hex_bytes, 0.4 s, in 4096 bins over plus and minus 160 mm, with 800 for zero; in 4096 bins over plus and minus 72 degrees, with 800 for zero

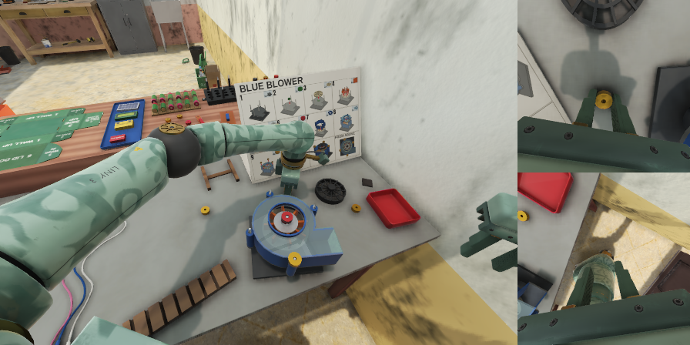R 390 351 138, 0 100 0, 84 0 -54, 34. L 94 506 412, 0 100 0, -21 0 -98, 24. Base. Head 15 46. Camera 526, 0 72 70, 100 0 0

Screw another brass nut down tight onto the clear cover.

800800800800800800B0775A9AA43A80A8025C4FFF800800800800800
